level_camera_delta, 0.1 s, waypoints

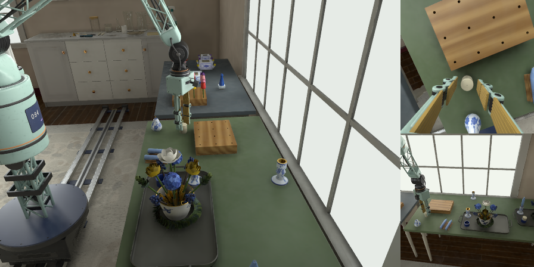R -100 634 1281, 0 100 0, -45 0 -89, 59. Base. Camera 689, -1 48 88, 100 3 0

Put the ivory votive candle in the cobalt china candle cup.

R500500500500500500469 B500499500
